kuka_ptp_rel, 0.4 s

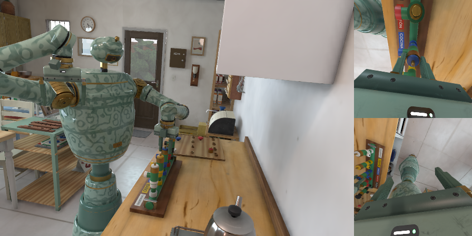R joints 150 75 -102 127 -115 153 -156, 251 -332 442, 0 0 -100, -50 -87 0, 110. L joints 69 22 -68 106 123 -137 -127, 409 70 186, 0 0 -100, 97 26 0, 36. Torso joints 446. Base. Camera 999 -735 619, -53 80 -26, 82 57 8

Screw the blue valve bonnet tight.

R: PTP_REL {A1 0.06, A2 0.06, A3 -0.05, A4 -0.01, A5 -0.08, A6 0.08, A7 -0.12}
L: PTP_REL {A1 -0.76, A2 -0.28, A3 0.94, A4 -0.05, A5 0.41, A6 -1.35, A7 -6.51}
L: GRIP(29.5)
